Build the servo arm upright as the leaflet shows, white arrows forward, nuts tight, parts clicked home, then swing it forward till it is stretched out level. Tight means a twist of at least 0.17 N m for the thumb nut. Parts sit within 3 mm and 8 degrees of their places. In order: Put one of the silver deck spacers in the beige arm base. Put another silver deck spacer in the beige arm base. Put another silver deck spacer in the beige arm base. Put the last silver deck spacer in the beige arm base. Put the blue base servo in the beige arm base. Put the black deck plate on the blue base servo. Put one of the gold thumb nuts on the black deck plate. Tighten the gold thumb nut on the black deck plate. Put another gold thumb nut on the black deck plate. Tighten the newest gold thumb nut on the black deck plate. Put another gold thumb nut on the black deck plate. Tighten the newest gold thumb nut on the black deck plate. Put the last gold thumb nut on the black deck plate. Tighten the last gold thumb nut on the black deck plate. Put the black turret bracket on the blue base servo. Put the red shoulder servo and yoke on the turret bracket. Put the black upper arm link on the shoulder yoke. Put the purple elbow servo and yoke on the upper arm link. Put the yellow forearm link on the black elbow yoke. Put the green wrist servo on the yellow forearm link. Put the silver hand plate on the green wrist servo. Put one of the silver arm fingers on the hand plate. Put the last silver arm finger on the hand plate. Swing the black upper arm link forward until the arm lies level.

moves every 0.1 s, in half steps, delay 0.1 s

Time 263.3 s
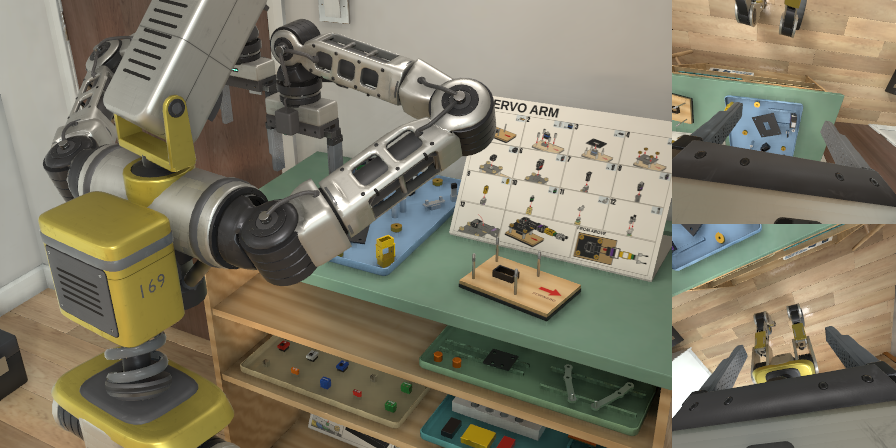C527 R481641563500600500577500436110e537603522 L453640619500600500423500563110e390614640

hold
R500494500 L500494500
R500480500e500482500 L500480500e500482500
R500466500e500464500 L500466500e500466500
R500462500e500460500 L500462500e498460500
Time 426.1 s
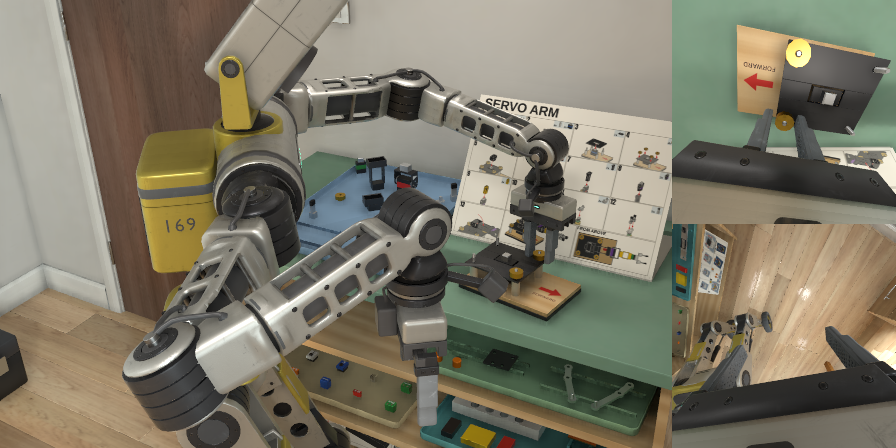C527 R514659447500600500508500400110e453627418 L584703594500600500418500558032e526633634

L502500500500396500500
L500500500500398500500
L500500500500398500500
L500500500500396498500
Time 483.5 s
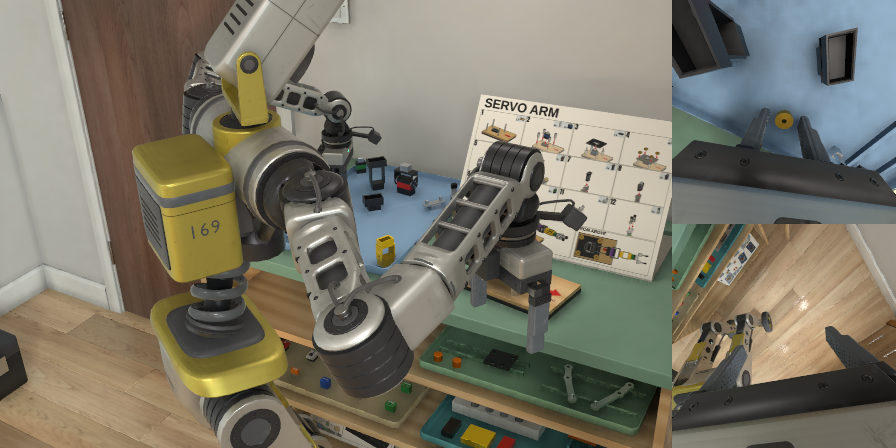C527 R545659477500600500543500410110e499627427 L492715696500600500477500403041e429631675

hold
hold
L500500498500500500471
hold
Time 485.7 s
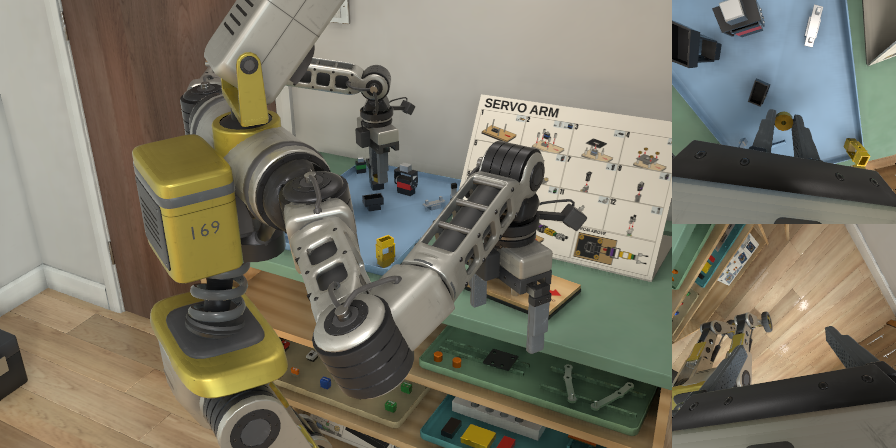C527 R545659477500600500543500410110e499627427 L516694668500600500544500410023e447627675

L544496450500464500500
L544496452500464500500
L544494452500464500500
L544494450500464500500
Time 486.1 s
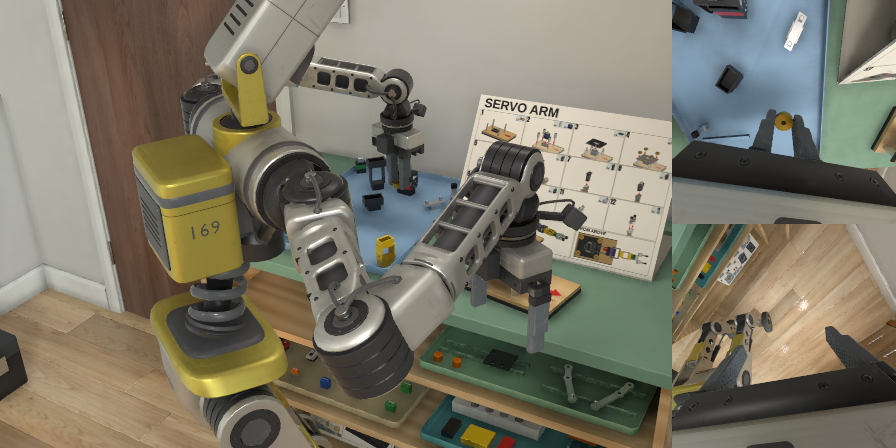C527 R545659477500600500543500410110e499627427 L526693657500600500567500426023e458627673

L544494450500464500500
L544494450500464500500
L542496452500462498500e554496478
L542496452500462498500e550492477
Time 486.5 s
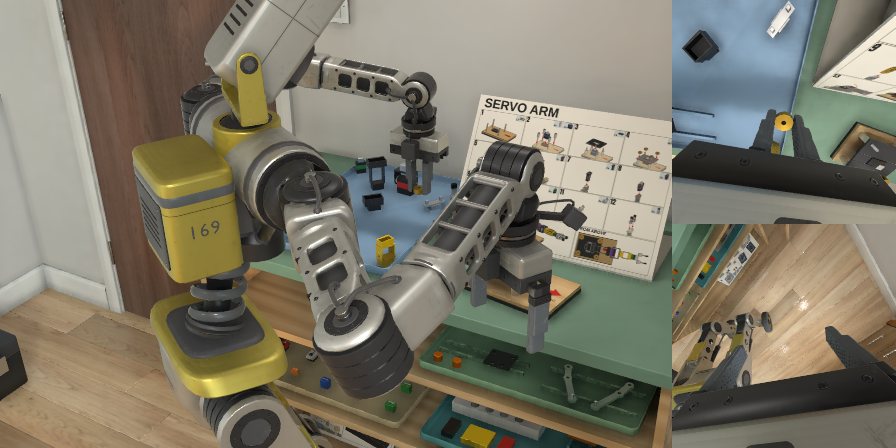C527 R545659477500600500543500410110e499627427 L536692646500600500585500448023e470627668

L544494450500464500500
L544494450500464500500
L544496450500464500500
L542496450500464500500
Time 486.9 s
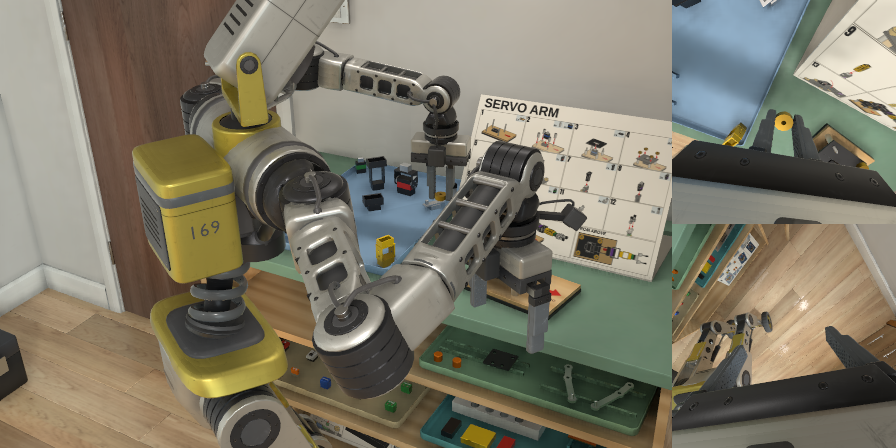C527 R545659477500600500543500410110e499627427 L546690635500600501597500474023e481626662

L542494450500464500500
L544494452500464498500
L544496452500464498500
L544496450498466500500
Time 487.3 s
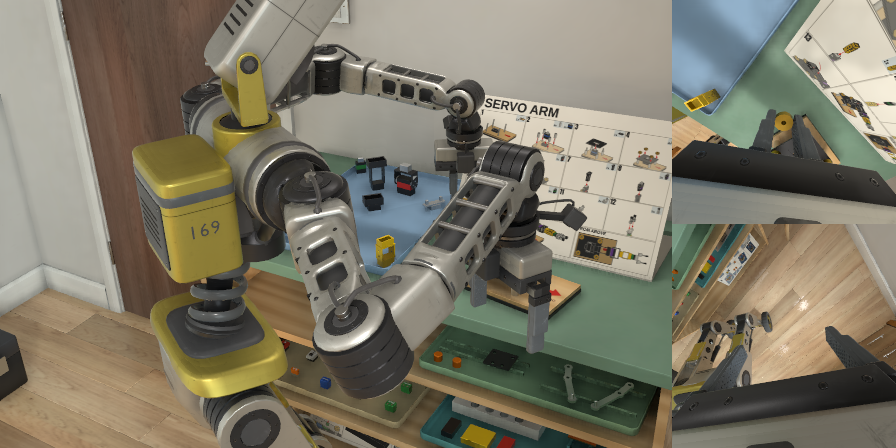C527 R545659477500600500543500410110e499627427 L555689624500600501600500502023e492626653

L544494450498466500500
L539494455500468498500
L534496461500472498500
L525500471500478500500
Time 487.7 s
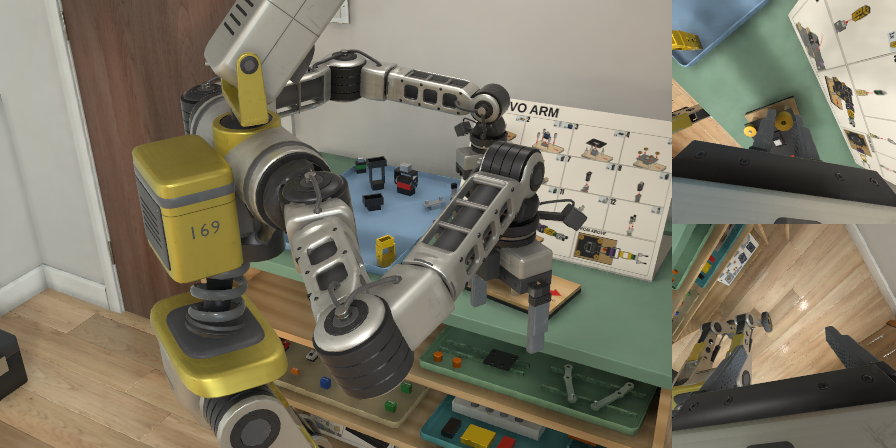C527 R545659477500600500543500410110e499627427 L565688614500600500596500527023e500627642

L515508482500486500500
L507512491
L502510498500498500500
L502508500
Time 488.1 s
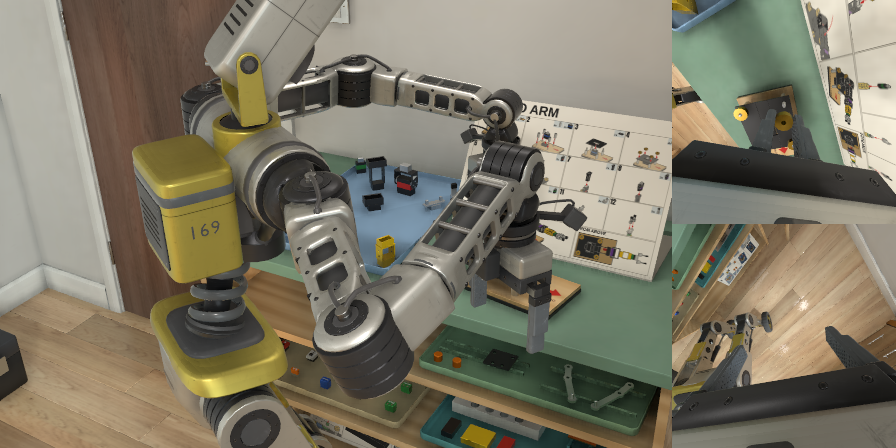C527 R545659477500600500543500410110e499627427 L568690610500600500593500536023e502628639

hold
L500502500
hold
hold
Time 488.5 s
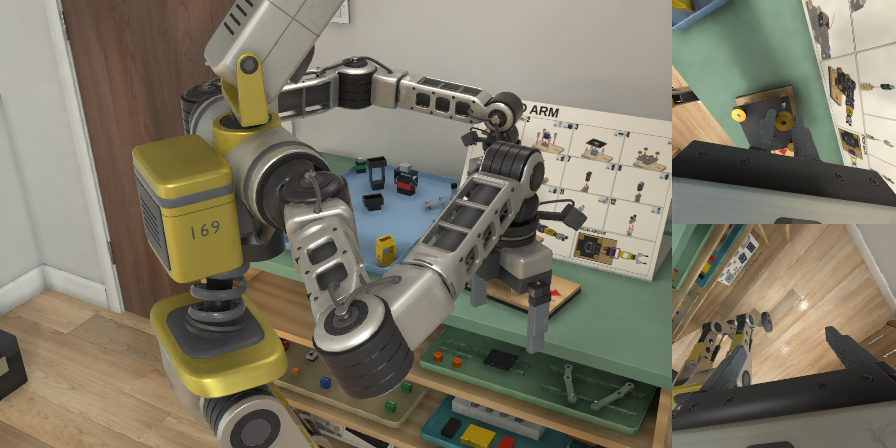C527 R545659477500600500543500410110e499627427 L568691610500600500593500536023e502628639

L498512500
L498522500
L500528502500502500500
L500528502
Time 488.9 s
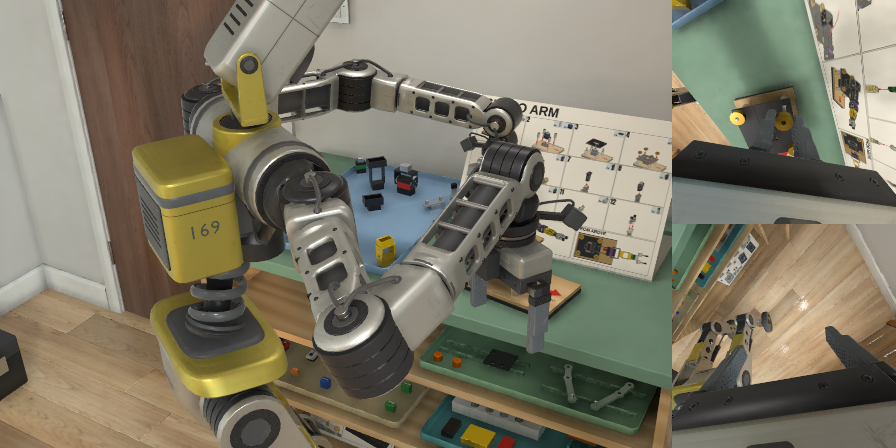C527 R545659477500600500543500410110e499627427 L568695610500600500594500535023e502630639

L498524502
L500520500
L500516500
L500514500
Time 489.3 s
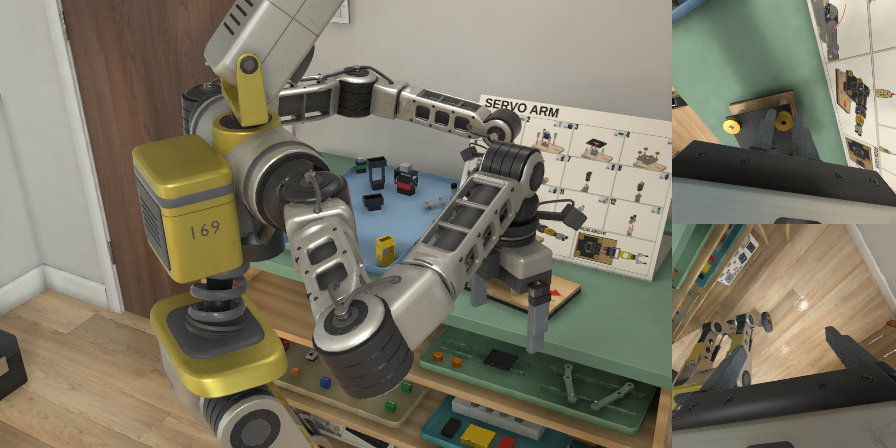C527 R545659477500600500543500410110e499627427 L567700610500600500594500535023e502633639

hold
hold
hold
L500504500
L500508500
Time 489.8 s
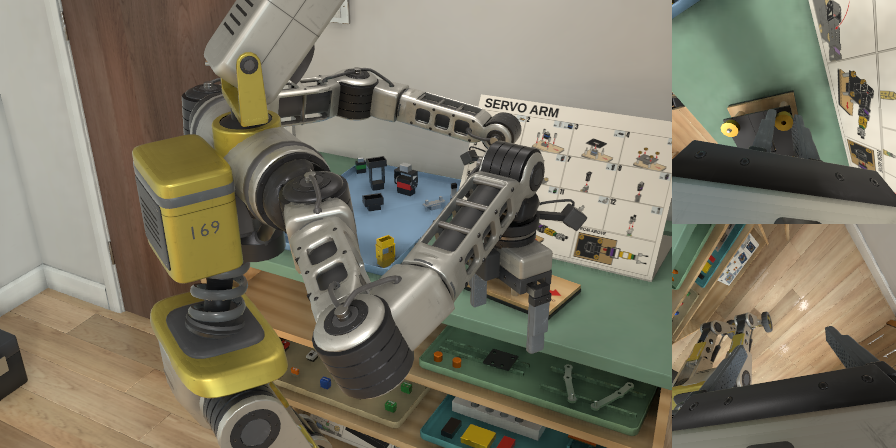C527 R545659477500600500543500410110e499627427 L567701611500600500594500535023e502633638

L500510500
L500508500500504500500
L500504500500524500500
L500506500500550500500
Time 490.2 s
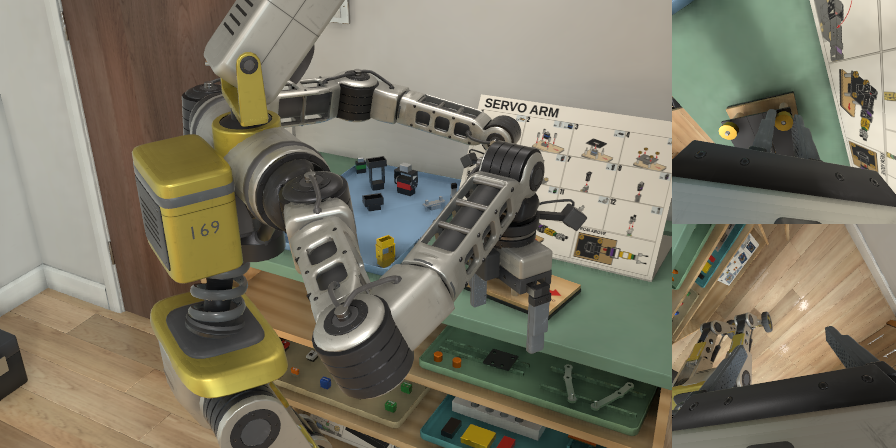C527 R545659477500600500543500410110e499627427 L567702611500600500595500532023e502634638

L500506500500578500500
L500506500500598500500
L498506500500606500500
L498506500500608500500
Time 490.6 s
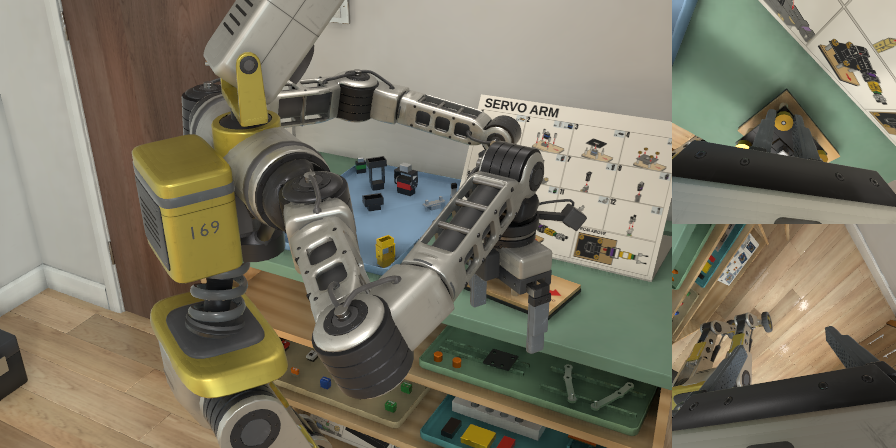C527 R545659477500600500543500410110e499627427 L568702611500600500596500471023e502634638

L498506500500610500500
L498506500500610500500
L498506500500608500500
L496506499500608500500
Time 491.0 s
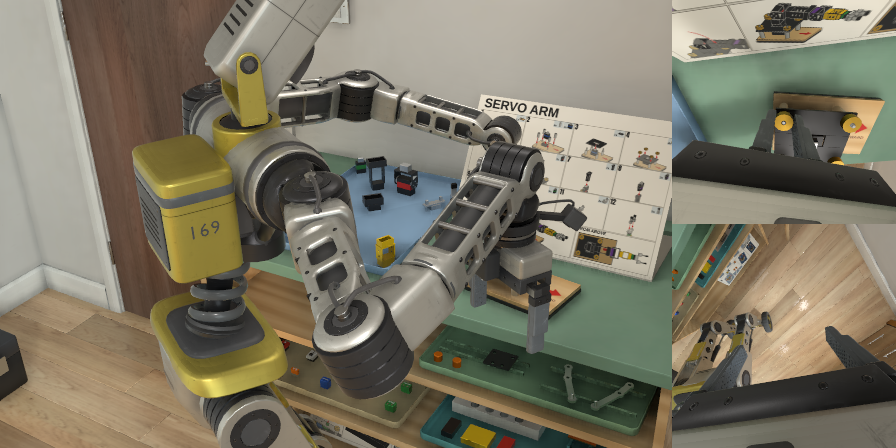C527 R545659477500600500543500410110e499627427 L568702610500600500543500410023e502634638

L496506501500608500500
L496506501500608502500
L496506501500608502500
L496506501500608502500
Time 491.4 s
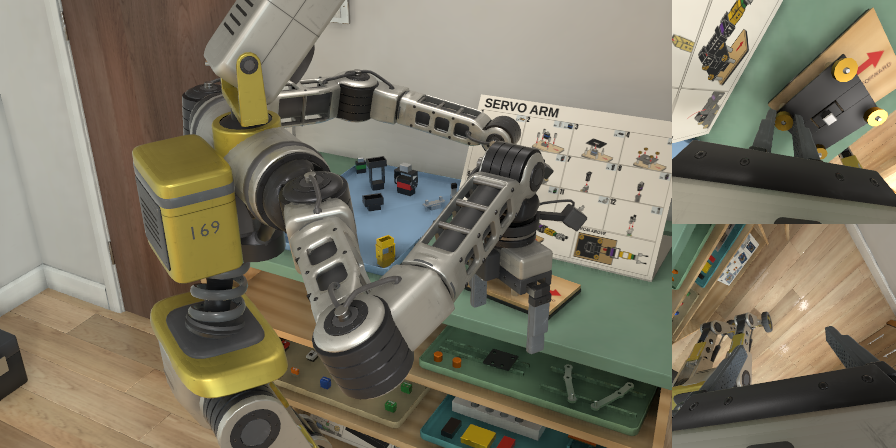C527 R545659477500600500543500410110e499627427 L568702610501600500464500407023e502634638

L495506503500608502500
L497506504502608502500
L497506504502608500500
L497506504500608500500
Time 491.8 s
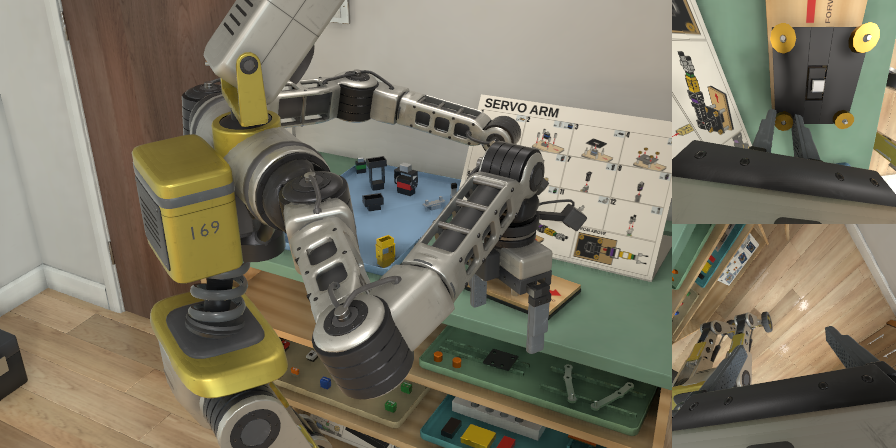C527 R545659477500600500543500410110e499627427 L568702610500600500407500463023e502634638

L497506504500608500500
L499506504502608500500
L499506504502608500500
L499506504502608500500
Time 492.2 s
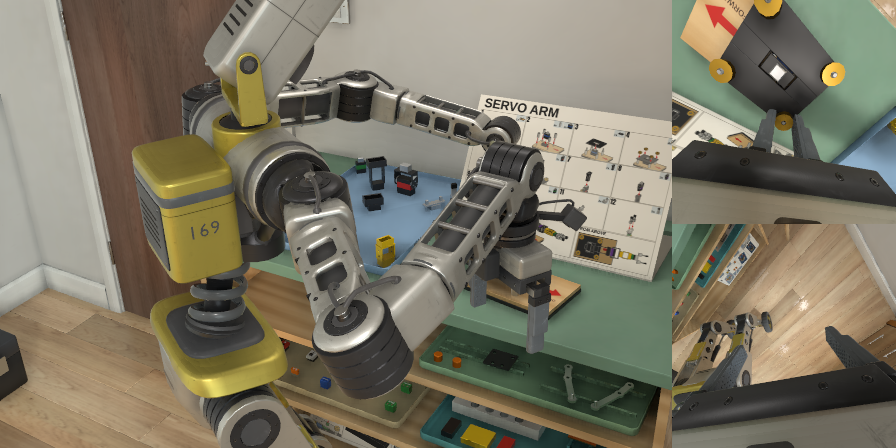C527 R545659477500600500543500410110e499627427 L567702610500600500410500543023e502634638

L499506504502608500500
L499506504500608500500
L501506504500608500500
L501506504502602500500
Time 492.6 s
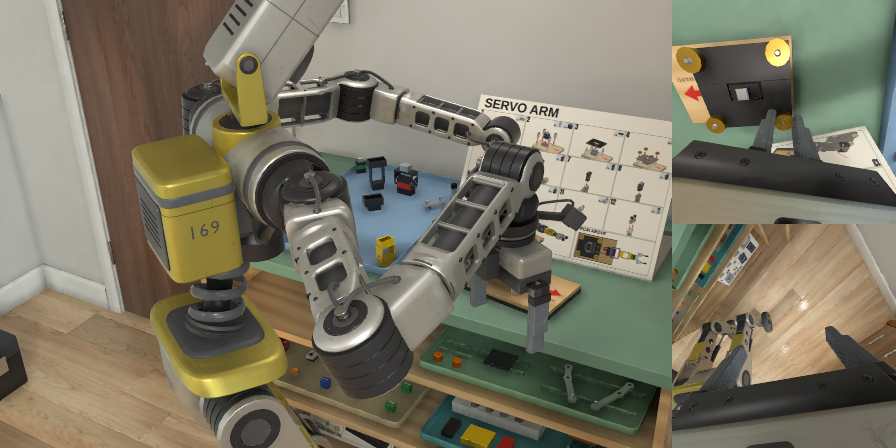C527 R545659477500600500543500410110e499627427 L567702610500600500470500595023e502634638

L502504502502576500500
L502504502500544500500
L502504502500520500500
L502506502500508500515
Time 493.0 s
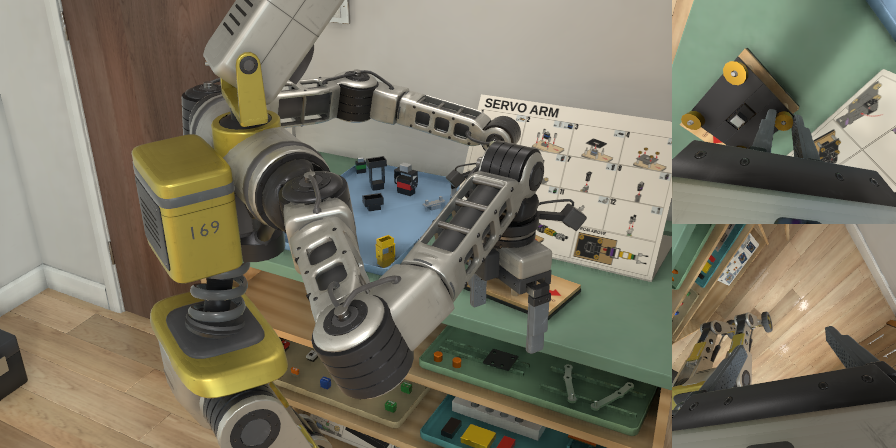C527 R545659477500600500543500410110e499627427 L567703610500600500518500598023e502634638

L502506502500502500509
hold
hold
L498498500500496500500
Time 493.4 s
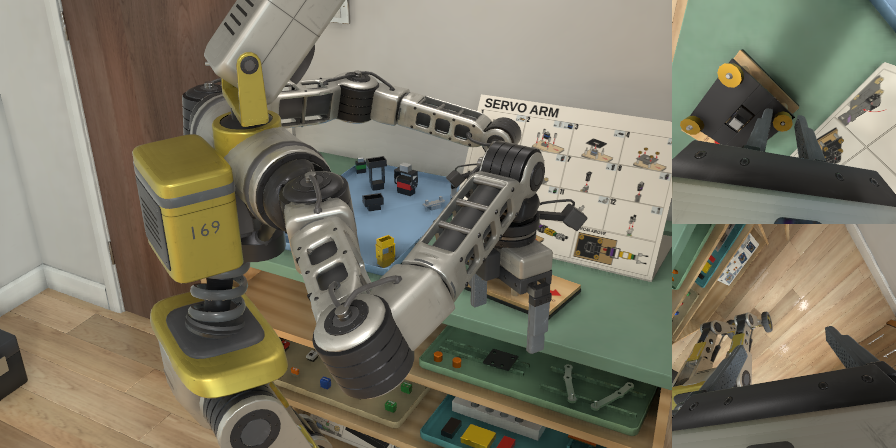C527 R545659477500600500543500410110e499627427 L568703611500600500519500598032e502635638

L500498498500476500500
L502498498500450500500
L500498498500424500500
L500498500500406500500
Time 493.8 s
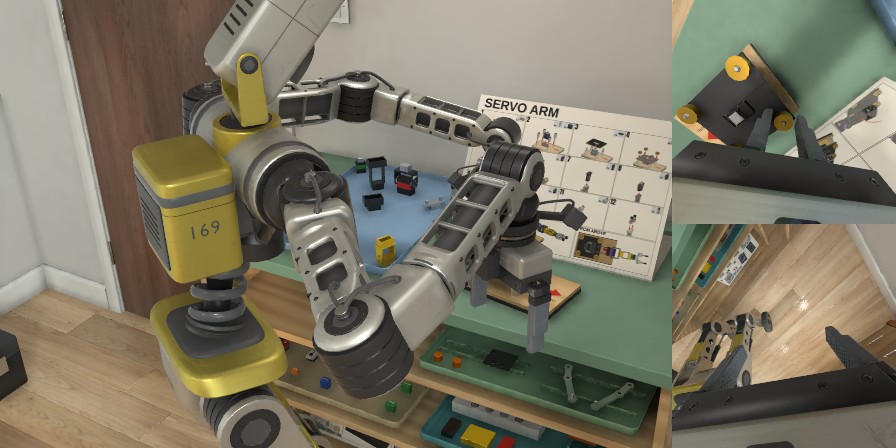C527 R545659477500600500543500410110e499627427 L568703610500600500492500600032e502635638

L500500500500398500500
L500500500500396500500
L500500500500396500500e500494500
L500500500500398500500
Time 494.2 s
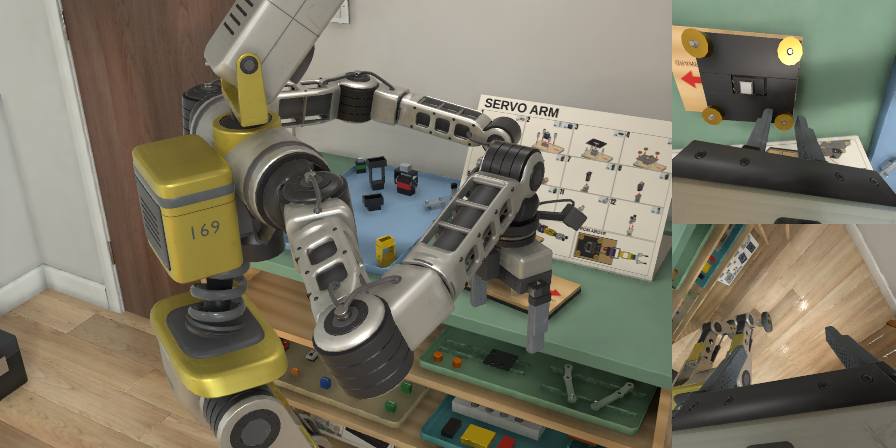C527 R545659477500600500543500410110e499627427 L567703610500600500424500565032e502634638

L500500500500398500500
L500502500500396500500
L500500500500396500500
L500500500500398500500
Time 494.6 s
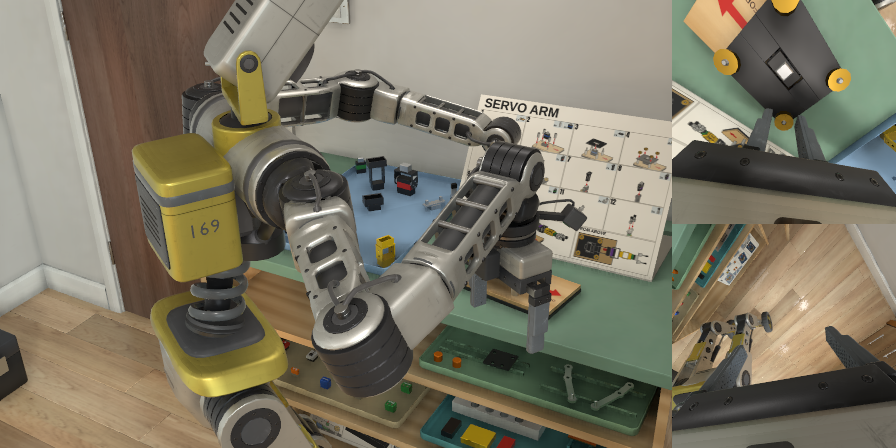C527 R545659477500600500543500410110e499627427 L568703610500600500400500492032e502634638

L500500500500398500500
L500500500500396500500
L500500500500396500500
L500500500500398500500
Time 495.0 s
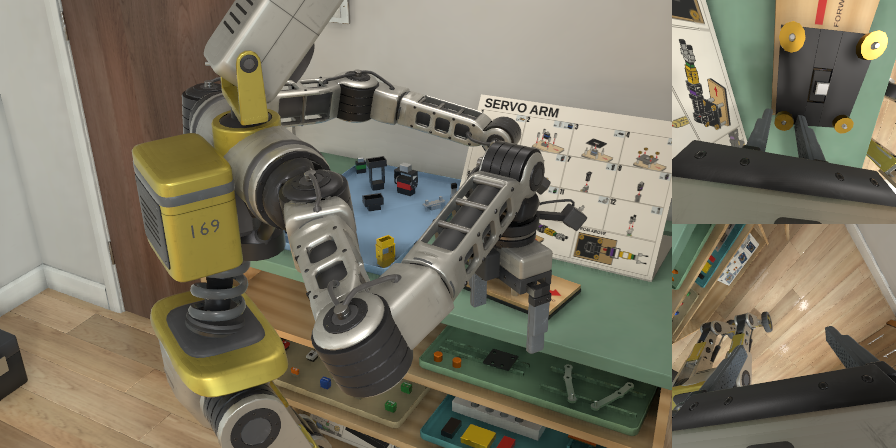C527 R545659477500600500543500410110e499627427 L568703610500600500436500423032e502634638

L500500500500398500500
L500500500500396500500
L500500500500396500500
L500502500500398500500
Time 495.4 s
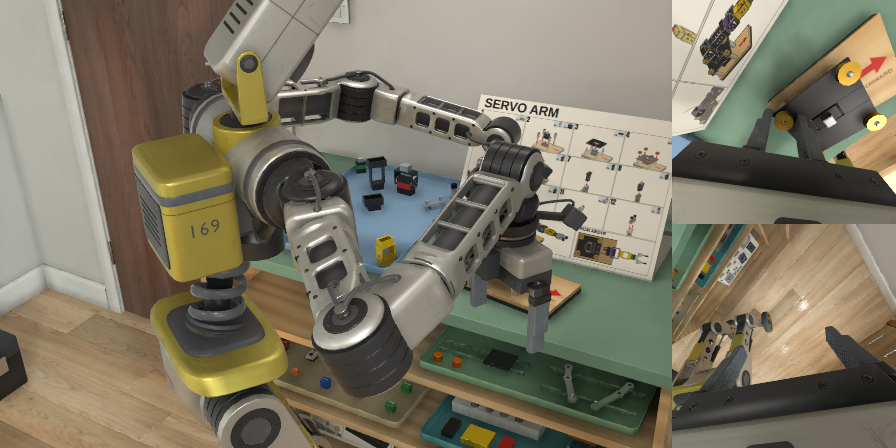C527 R545659477500600500543500410110e499627427 L568703610500600500509500400032e502635638

L498502500500398500500e502494500
L500500500500396500500
L500498500500396500500
L500498500500398500500
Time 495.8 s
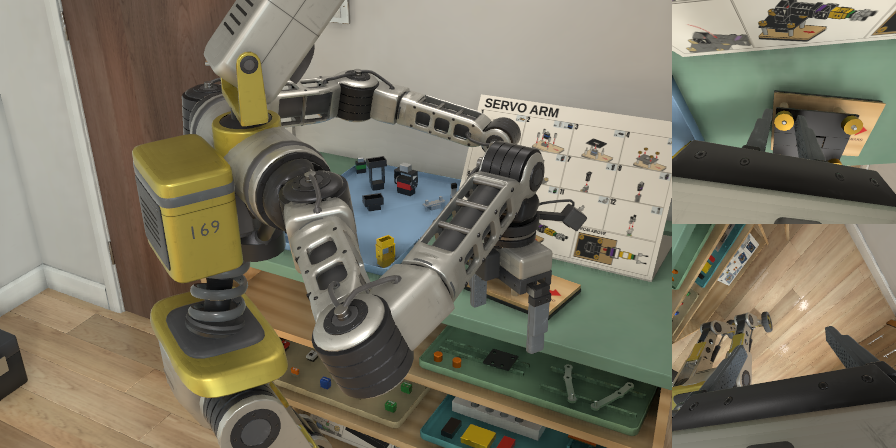C527 R545659477500600500543500410110e499627427 L568703610500600500578500437032e502634638

L500500500500398500500
L500500500500396500500
L500500500500396500500
L500500500500402500500
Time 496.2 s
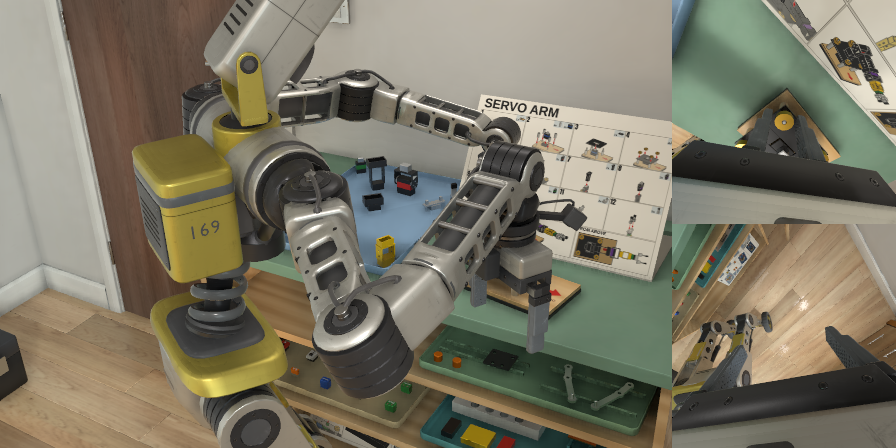C527 R545659477500600500543500410110e499627427 L567703610500600500599500511032e502634638

L500500500500428500500
L500500500500456500500
L500500500500480500500
hold
